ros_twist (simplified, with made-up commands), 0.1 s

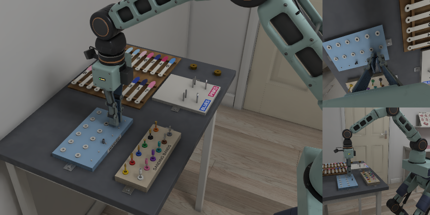R 585 -124 41, 0 0 -100, -16 -99 0, 6. Base. Camera 272 603 686, 19 -77 -61, -96 -26 2

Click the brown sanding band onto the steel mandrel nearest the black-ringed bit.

twist: {linear: {x: -0.049, y: 0.009, z: 0.120}, angular: {x: 0.00, y: 0.00, z: 0.00}}
gripper: {position: 0.000}
cmd_vel: {linear: {x: 0.000, y: 0.000}, angular: {z: 0.00}}
